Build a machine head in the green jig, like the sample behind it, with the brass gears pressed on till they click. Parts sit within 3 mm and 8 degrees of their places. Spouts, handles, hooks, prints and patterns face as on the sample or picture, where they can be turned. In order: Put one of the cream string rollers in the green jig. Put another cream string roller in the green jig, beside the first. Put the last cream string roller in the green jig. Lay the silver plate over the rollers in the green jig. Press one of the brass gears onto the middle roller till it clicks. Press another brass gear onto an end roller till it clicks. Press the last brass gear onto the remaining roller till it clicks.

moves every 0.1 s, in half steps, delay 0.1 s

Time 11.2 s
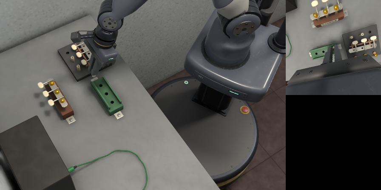C559 R473756416472594482445500584009e537631436

R557514433
R547530446
R526532470
R510528490
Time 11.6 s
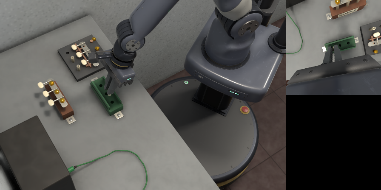C559 R484760402473595482445500584009e538631429

R500518498
R500508500
hold
hold
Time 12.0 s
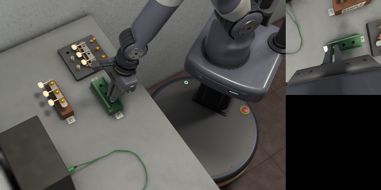C559 R485763402473594482445500584009e536633428

hold
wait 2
R500500502
hold
hold
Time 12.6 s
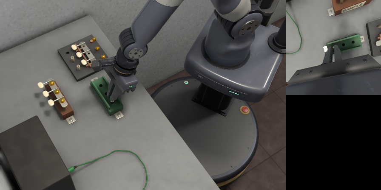C559 R485763402473594482445500584009e536633428

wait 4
R500500500
R500504500
R500508500
R500510500
R500510500
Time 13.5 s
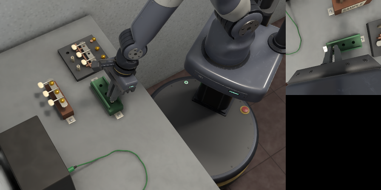C559 R485765402473595482445500584009e534634428

R500510500
R502512500
R502512502
R500510502
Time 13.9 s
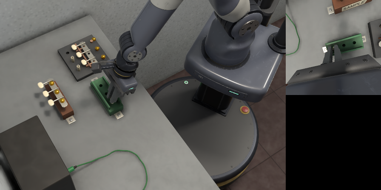C559 R485767402473595482445500584009e532635427

R500510500
R500510500
R500510502
R500506502
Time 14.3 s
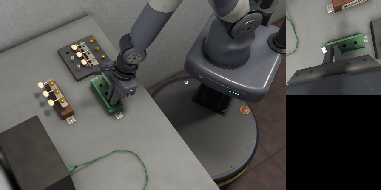C559 R484770402473595482445500584009e530637426

hold
hold
R500500502500500500512
hold
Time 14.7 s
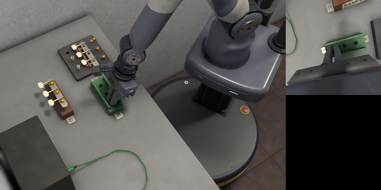C559 R484770402473595482445500584010e530637426

hold
hold
R502498500
R502488500
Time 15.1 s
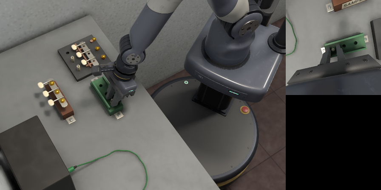C559 R484770402473595482445500584021e530637426

R500476502
R487464518
R473456536500500500506
R455468559
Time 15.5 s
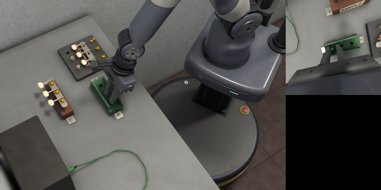C559 R481763406473594482445500584026e534633430

R443488575
R436500584
R435500586
R435500586
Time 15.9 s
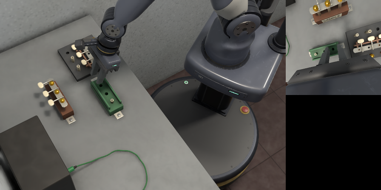C559 R468761423473594482445501584027e529635440

R436500584
R439500578502502498500
R446500571
R460500554
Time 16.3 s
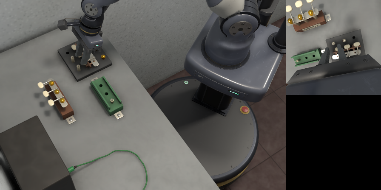C559 R455762440474595482446500584027e522640449

R473500534
R487500518
R497500508
hold
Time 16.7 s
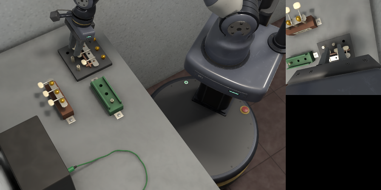C559 R451762445474595483446500584027e520641451

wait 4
R502498498
hold
hold
hold
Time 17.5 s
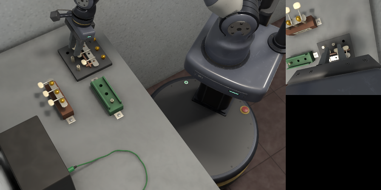C559 R451762445473595483446500584027e520641451

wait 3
R498506498
R496512497
R495522495
R493530495
R493532495
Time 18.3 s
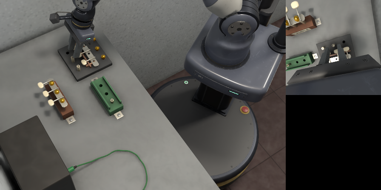C559 R450765444473595483446500584027e517644451

R493526495
R497516495
R498508498
hold
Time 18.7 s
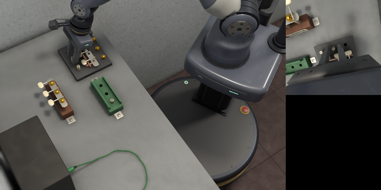C559 R448770443473595483446500584027e514647451

hold
R502498500500498502481
hold
R500500500500500500500
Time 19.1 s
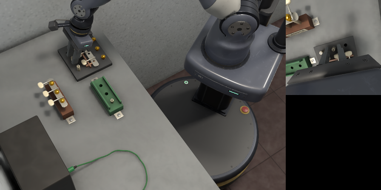C559 R448771443473595482445500584018e514647451

hold
hold
R502500498500500500497
hold
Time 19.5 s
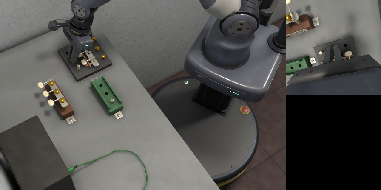C559 R448771443473595483445500584009e514647451

hold
hold
R502488500
R502472500
R505448497
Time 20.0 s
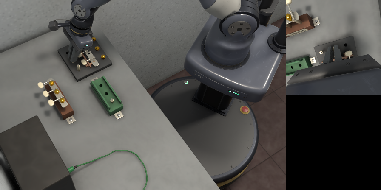C559 R448769443473595483445500584009e515645451

R510432488
R536442462
R561468436
R573484422
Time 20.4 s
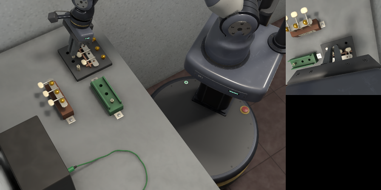C559 R454758437473595483445500584009e526637446

R574492420
R576496419
R574498420
R566510429
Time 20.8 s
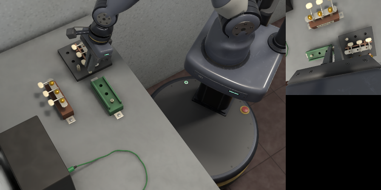C559 R470756420473595483445500584009e535632438

R556524441
R533532465
R512532488
R502522498
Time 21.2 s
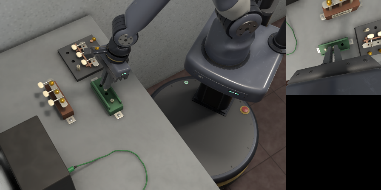C559 R479761410473595483445500584009e534633433

R500508500
hold
hold
hold
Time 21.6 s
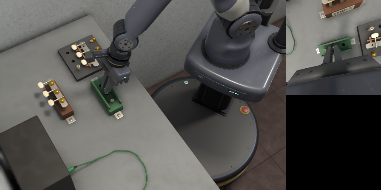C559 R479763409473595482445500584009e533634432

hold
R500498502
hold
hold
R500500500
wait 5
R500502500
R500506500
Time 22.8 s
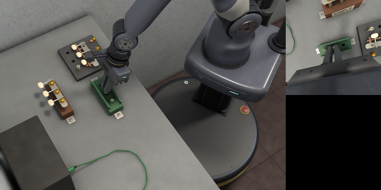C559 R479763410473595482445500584009e533634432

R500508500
R502510502
R502510502
R500510500
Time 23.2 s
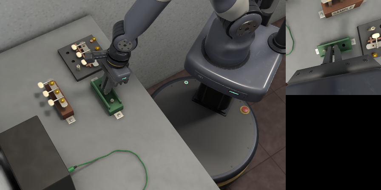C559 R479765410473595482445500584009e531635432

R500512500
R500512500
R502510500
R502510500
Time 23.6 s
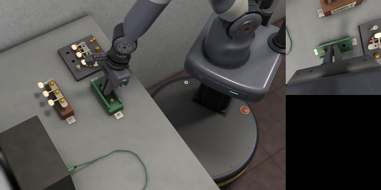C559 R479768410473595483445500584009e529636431

R500510500
R500510500
hold
hold
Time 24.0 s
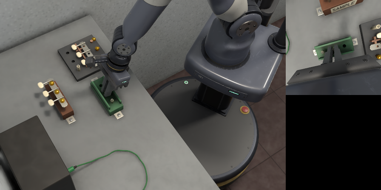C559 R479770410473595483445500584009e527638430

hold
R500500502500500500512
hold
hold
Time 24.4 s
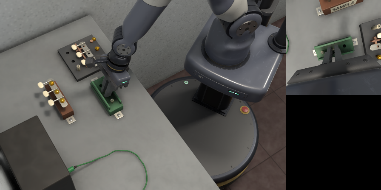C559 R479770410473595483445500584020e527638431

R502500500
R502494500
R500484500
R492470509
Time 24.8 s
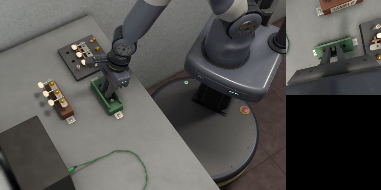C559 R479769410473595483445500584021e528637431

R479456527
R461460548500500500506
R443478569
R432496579
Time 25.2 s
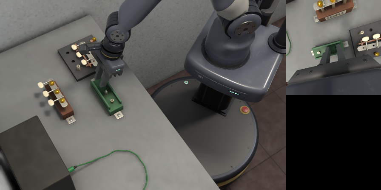C559 R471762419473595482445500584027e530634438

R433502577
R440500570
R458500551
R474498532500502500500
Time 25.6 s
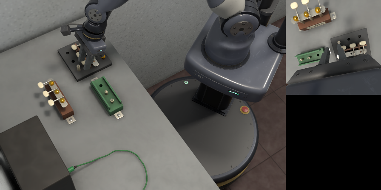C559 R458762434474595482445500583027e524638446

R487498514
R497500506
R500500500
hold
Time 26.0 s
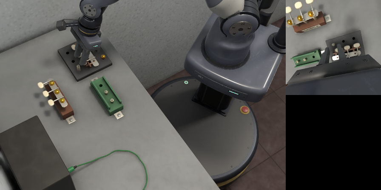C559 R456762436474595482446500584027e523639447

hold
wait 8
R500506498
R498512498
R495522495
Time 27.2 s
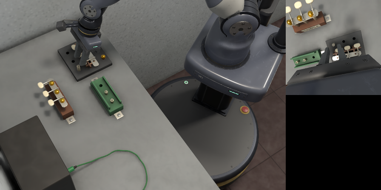C559 R456763436474595482446500584027e522640446

R493530495502500500500
R493532495
R495526495
R496516497
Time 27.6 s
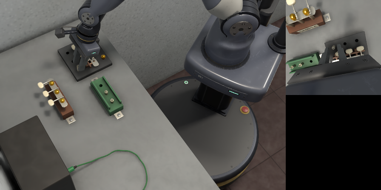C559 R454770434474595483446500584027e517644446

R498508498
R500502500
hold
R502500500
R502500500500500500481
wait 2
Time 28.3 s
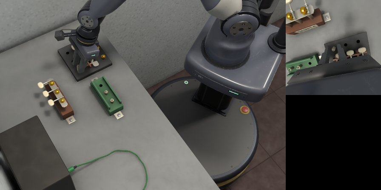C559 R454771434474595483446500584027e516645445

hold
hold
hold
hold
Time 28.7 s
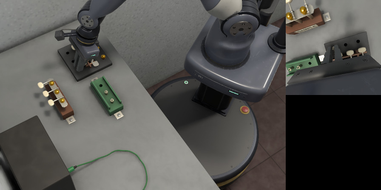C559 R454771434474595483446500584009e516645445

hold
R500498500500500500497
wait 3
R502490500
R502478500
R502458498
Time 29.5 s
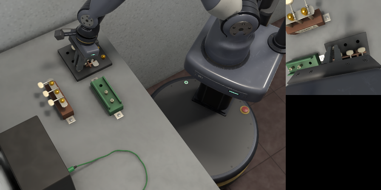C559 R454769434474595483446500584009e517643445

R505444495
R526444478
R550452458
R567472443
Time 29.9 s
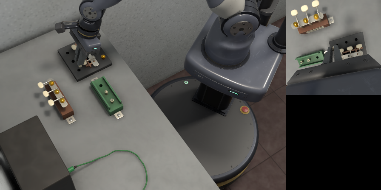C559 R460758430473595483446500584009e527636443

R572490440
R563512447
R550526458
R529532477
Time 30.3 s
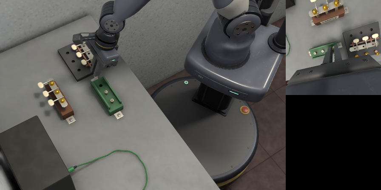C559 R473759418473595483446499584009e533633438

R510528492
R502518498
R500508500
hold
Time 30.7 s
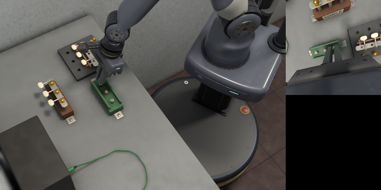C559 R474764417474595483446500584009e530634436

hold
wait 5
R502502500
R502506500
R502508500
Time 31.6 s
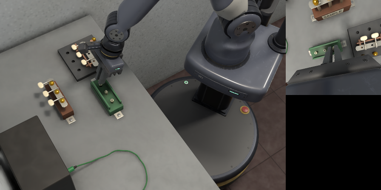C559 R474764417474595483446500584009e530635436

R502508500
R502510500
R500510500
R500512500
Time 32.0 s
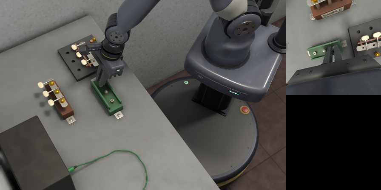C559 R474766417474595483446500584009e528636436

R500512500
R500510500
R500510500
R502510500
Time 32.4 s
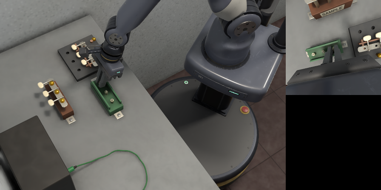C559 R474769417474595483446500584009e526638435

R502510500
hold
R500502500
hold
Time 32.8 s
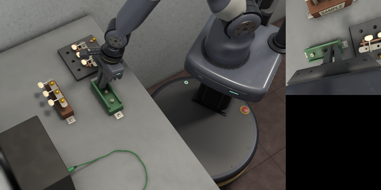C559 R474771417474595483446500584009e525638435

hold
R500500500500500500512
hold
hold
hold
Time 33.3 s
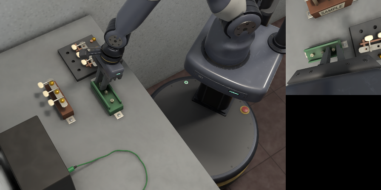C559 R474771417474595483446500584021e525639435

R502494500
R502486500
R497474508
R488460518500500498500
